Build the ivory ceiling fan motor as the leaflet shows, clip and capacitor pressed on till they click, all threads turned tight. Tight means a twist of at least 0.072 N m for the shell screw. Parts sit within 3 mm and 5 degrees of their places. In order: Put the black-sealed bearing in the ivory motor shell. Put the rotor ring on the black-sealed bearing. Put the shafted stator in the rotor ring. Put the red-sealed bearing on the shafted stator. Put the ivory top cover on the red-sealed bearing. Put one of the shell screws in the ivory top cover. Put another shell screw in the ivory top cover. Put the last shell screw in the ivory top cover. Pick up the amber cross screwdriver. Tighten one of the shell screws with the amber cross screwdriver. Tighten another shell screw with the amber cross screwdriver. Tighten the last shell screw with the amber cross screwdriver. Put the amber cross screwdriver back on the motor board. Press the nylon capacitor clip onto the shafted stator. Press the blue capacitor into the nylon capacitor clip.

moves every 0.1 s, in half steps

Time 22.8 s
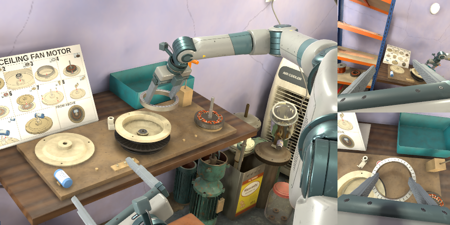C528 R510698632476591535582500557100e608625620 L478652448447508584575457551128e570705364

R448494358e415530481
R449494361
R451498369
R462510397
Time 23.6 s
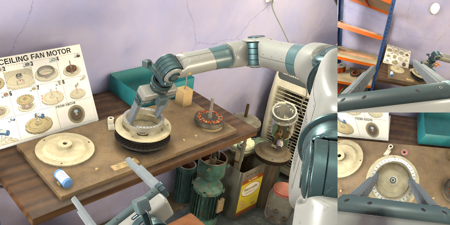C528 R497701599476591535582500557100e589634614 L478652447447508584575457551128e570705364

hold
hold
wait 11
R504500498
R505508499
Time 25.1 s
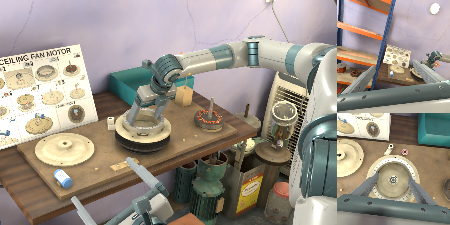C528 R497702599476591534582500558100e589634614 L478652448447508584575457551128e570705364

R505516499
R504518498
R501520498
R501518498
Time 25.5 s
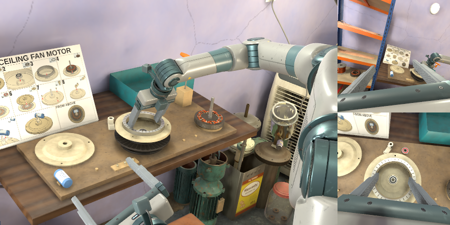C528 R497706599476591534582500558100e589636614 L478652448447508584575457551128e570705364

R501518498
R502516497
R502510497
R502504497
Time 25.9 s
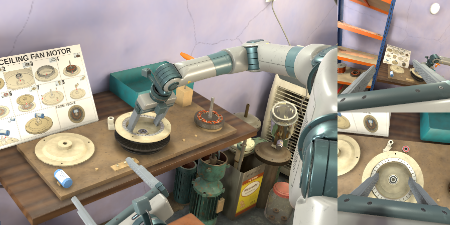C528 R497709599476591534582500558100e589637613 L478652448447508584575457551128e570705364

hold
hold
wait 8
R502494497500500500490
R502494497500500500490
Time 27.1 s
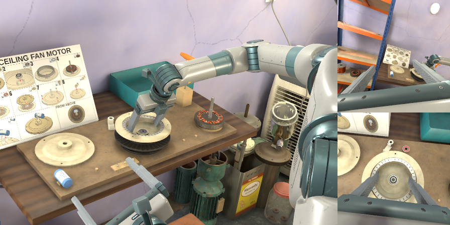C528 R497709599475591534582500558100e589637613 L478652448447508584575457551128e570705364

R504494498500500500488
hold
hold
R503484495
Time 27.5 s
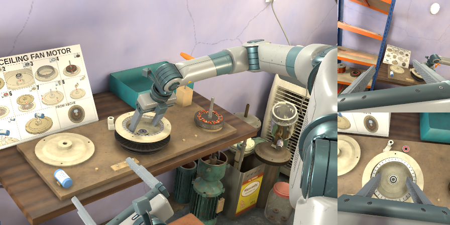C528 R497709599475591534582500558085e589637614 L479652447447508584575457551128e570705364

R507460492502500501460
R522438502502500501460
R546428521502498501484e544456524
R574436545501496498500e578446533
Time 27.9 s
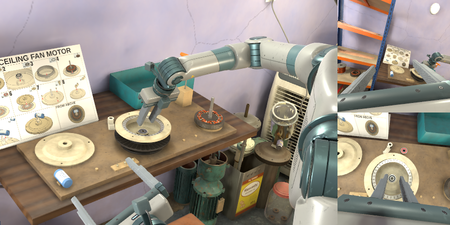C528 R500702599475590535581500558039e592634615 L478652447447508584575457551128e570705364

R595450563500494500500e608442535
R610466574500494500500e627444530
R614472578502494501500e635440524
R616474579
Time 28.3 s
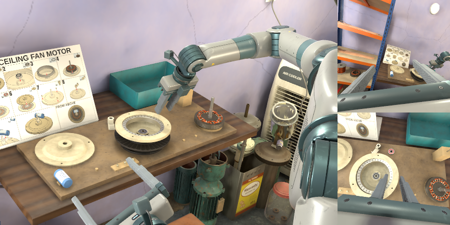C528 R516695610473590535579500561039e611624621 L479652447447508584575457551128e570705364

R616476579502496501500
R616476579500496500500
R616476579502494501500
R616476579
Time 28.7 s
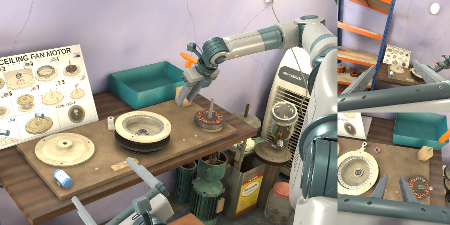C528 R534691624472590534578500563039e634613621 L479652447447508584575457551128e570705364

R616476579502494501500
R614476578
R610478576502494501500
R591490562
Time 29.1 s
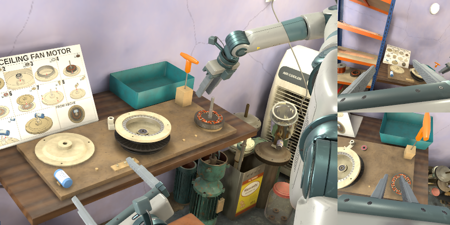C528 R553688637470589534576500565039e653601616 L479652448447508584575457551128e570705364

R563508543
R534514521500498500500
R515512509
hold
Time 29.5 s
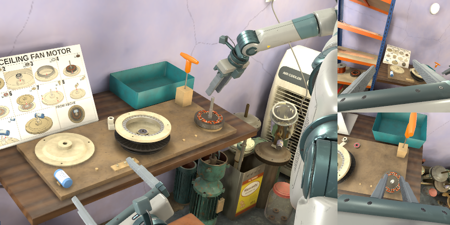C528 R561690642470589534575500566039e659597614 L478652448447508584575457551128e570705364

hold
hold
hold
R499512495
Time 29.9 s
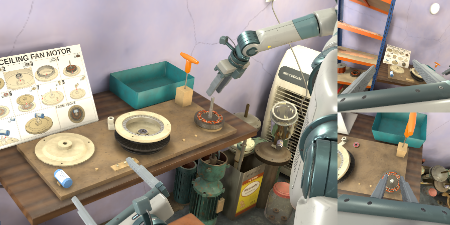C528 R561690642470589534575500566039e660597614 L479652447447508584575457551128e570705364

R497528493
R497542493
R498548496
R499546497
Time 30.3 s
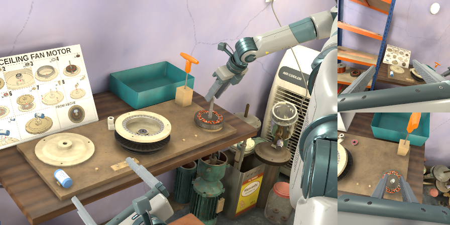C528 R560697642470589534575500566039e657599615 L478652448447508584575457551128e570705364

R499540497
R502526497
hold
hold
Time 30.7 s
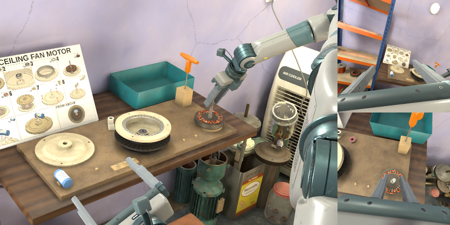C528 R560701642470589534575500566039e655600615 L478652448447508584575457551128e570705364

hold
hold
R501498498500500500460
hold
hold
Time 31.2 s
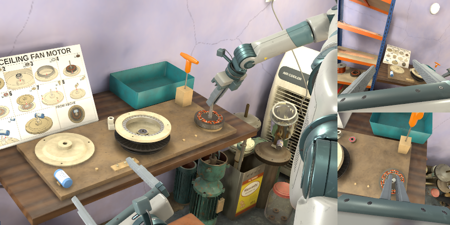C528 R560702642470589534575500566012e655600616 L479652448447508584575457551128e570705364

hold
R501486498
R501466498
R501434498
R499394497
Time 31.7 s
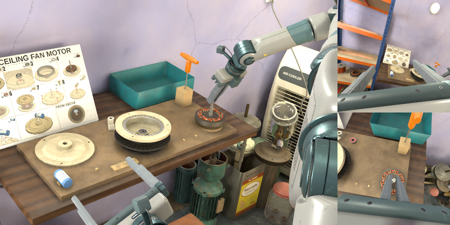C528 R560699642471590533575500566012e656600615 L478652448447508584575457551128e570705364

R488368486
R465368469
R433392452
R405430437
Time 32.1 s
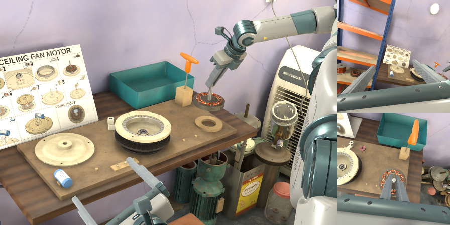C528 R555679637471590533575499566012e657597614 L479652447447508584575457551128e570705363

R388460427
R380478420
R379484415
R380486413e363564522
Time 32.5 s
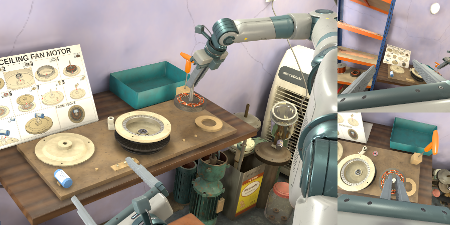C528 R538677627471590534575499566012e640608620 L478652448447508584575457551128e570705364

R380488413
R380488416
R380488416
R380490416
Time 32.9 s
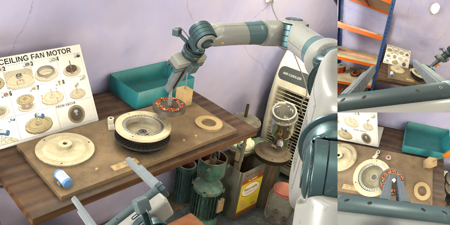C528 R515677613471589534575500566012e617618622 L478652448447508584575457551128e570705364

R382496417
R387504420
R409516433
R444532457
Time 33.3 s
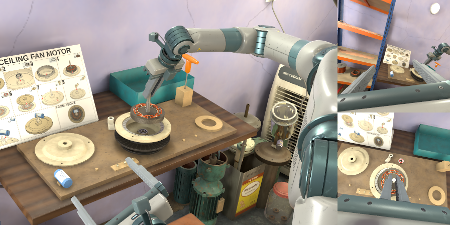C528 R497679601470589534575500566012e594625618 L478652448447508584575457551128e570705364

R478534478
R498522492
hold
hold
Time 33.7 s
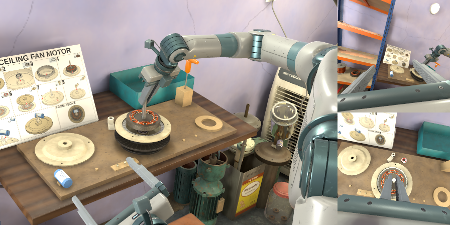C528 R496684600470589534575500566012e591629616 L479652448447508584575457551128e570705364

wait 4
R505490496
hold
hold
hold
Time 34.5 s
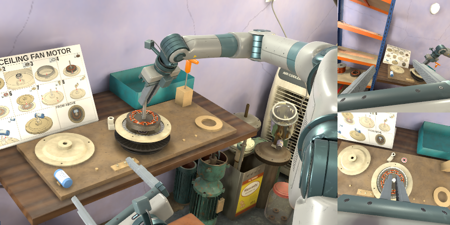C528 R496684600470589534575500566012e591629617 L478652448447508584575457551128e570705364

R505498496
R505504496
R505512496
R503514495
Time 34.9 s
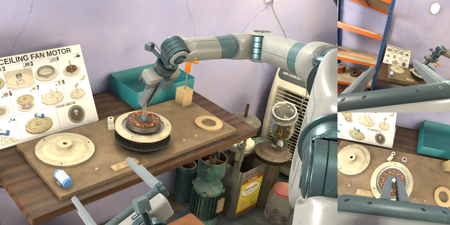C528 R496686600470589534575500566012e592629616 L478652448447508584575457551128e570705364

R503514495
R503516495e497504498
R503516495e497504498
R502514497e497504498
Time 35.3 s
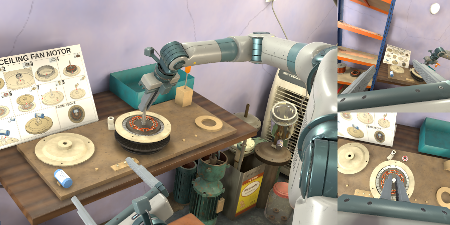C528 R496691600470589534575500566012e592631616 L478652448447508584575457551128e570705364

R502506497e497504498
Re497502498
hold
hold
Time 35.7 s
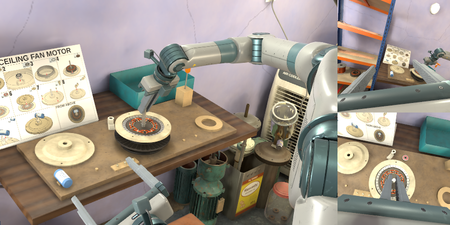C528 R496692600470589534575500566012e592631616 L478652448447508584575457551128e570705364

hold
R502496497502500501528
hold
hold
hold
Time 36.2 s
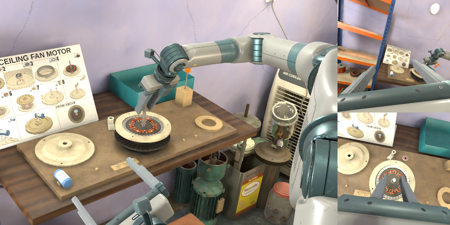C528 R496692600469589534575500566040e592631616 L479652447447508584575457551128e570705364

R503498499
R507480492
R513456487500500500516
R521424477
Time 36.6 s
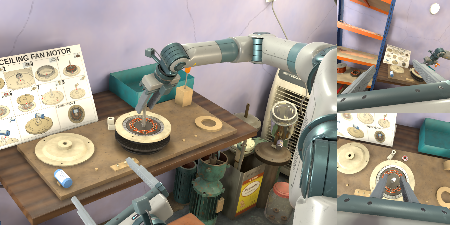C528 R497690599470589534575500566056e592631616 L478652448447508584575457551128e570705364

R522406478500502500500
R511416505500510500500
R495446539502516501500
R477496573502520501500
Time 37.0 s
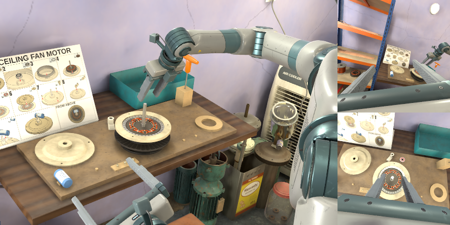C528 R499677599470589535577500563056e592626617 L479652447447508584575457551128e570705364

R467536592504520500500e490506497
R464564602504520500500
R465574605505518503500
R466580603505518503500
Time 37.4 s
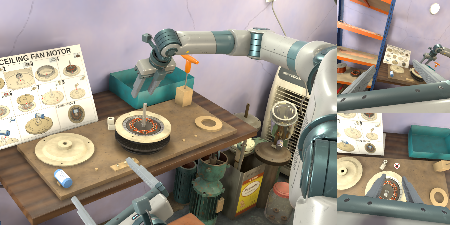C528 R493685615475588540584500554056e590628616 L478652447447508584575457551128e570705364

R467584601505518503500
R466592594505518503500
R469598586505518503500
R473600572505516503500
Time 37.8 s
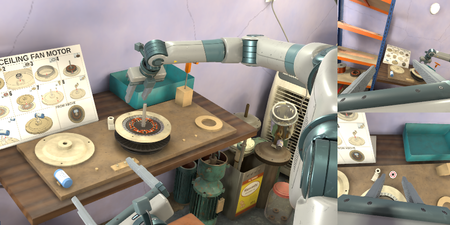C528 R487699631478587544589499545056e586634614 L478652447447508584575457551128e570705364

R479594558503512502500
R488582535502508504500
R496566519
R500542504
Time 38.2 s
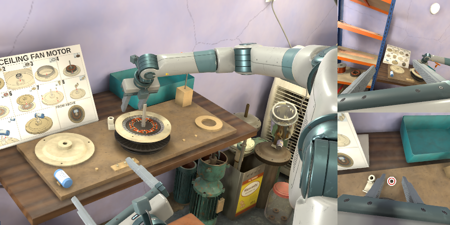C528 R485712638480587546592500540056e582640610 L478652447447508584575457551128e570705364

hold
hold
hold
hold
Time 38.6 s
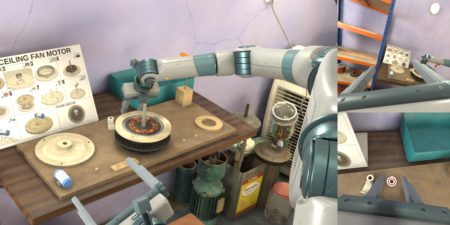C528 R484716638480586546592500540056e582641610 L478652447447508584575457551128e570705364

hold
hold
R501498498
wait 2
R495510497
R491520495
R494530494
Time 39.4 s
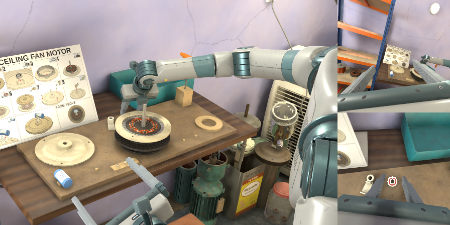C528 R483719638480586546592500540056e581642609 L479652447447508584575457551128e570705364

R496528495
R501520498
hold
hold
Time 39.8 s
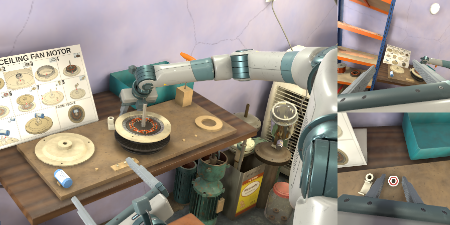C528 R483722638480586546592500540056e580644608 L478652447447508584575457551128e570705364

hold
R501498498500500500466
hold
hold
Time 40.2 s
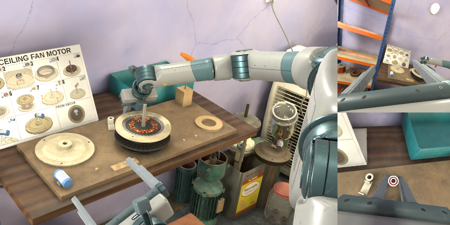C528 R483722638480586546592500540034e580644608 L478652447447508584575457551128e570705364

hold
R501494498
R501476498
R499452497500498500500e503474511
R499418497500494500500
R501394494500488500500
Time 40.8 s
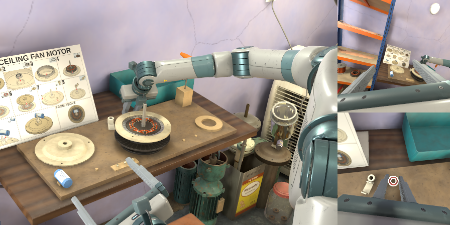C528 R483717638479586546591500541034e581641609 L478652447447508584575457551128e570705364

R506378478500484500500
R515374460500482500500
R523380435500482500500
R530390415501482498500
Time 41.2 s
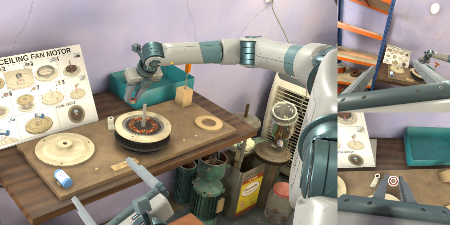C528 R484697633474586544587501549034e586633614 L479652447447508584575457551128e570705364

R536400402499482497500
R538408395499482497500
R540412391498482499500
R540420388498480499500e511472509
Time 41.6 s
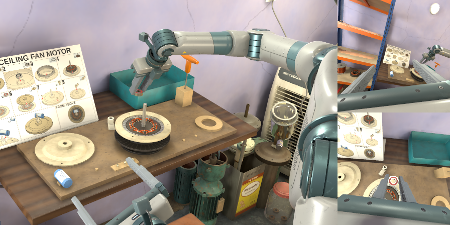C528 R489684619471586542582500557034e590628616 L478652447447508584575457551128e570705364

R538442395500480500500e508476507
R535472404498480499500
R524510433498484499500
R513534463498488499500
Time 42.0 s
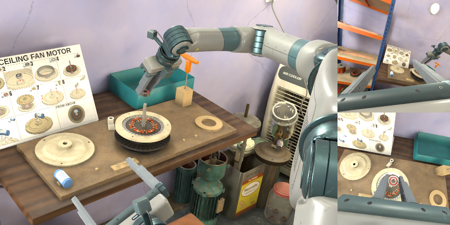C528 R495675603466586539575500566034e592625617 L479652447447508584575457551128e570705364

R505534484
hold
R502506497
hold
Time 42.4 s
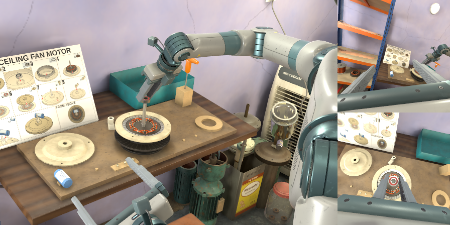C528 R496680600465586537573500568034e593627617 L478652448447508584575457551128e570705364

hold
hold
R501504498
R501512498
R501520498
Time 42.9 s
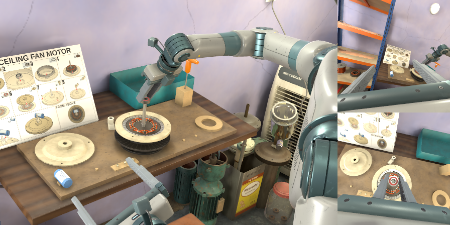C528 R496681600465586537573500569034e593627617 L478652447447508584575457551128e570705364

R501524498
R503530499
R501536498
R501540498
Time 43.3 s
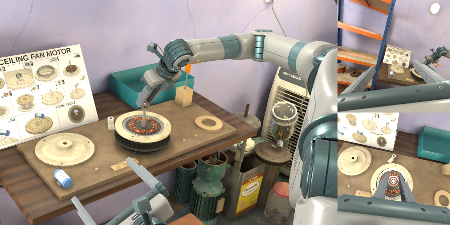C528 R496686600465586537573500569034e593629617 L478652447447508584575457551128e570705364

R501544498
R502542497
R502538497
R504538498
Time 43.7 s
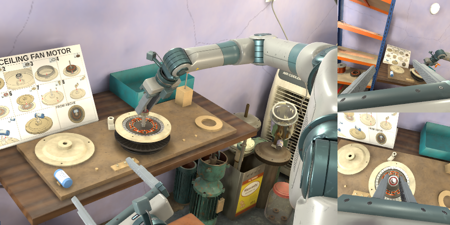C528 R496693600465586536573500569034e594632616 L478652447447508584575457551128e570705364

R503542499
R501542498
R501540498
R501528498
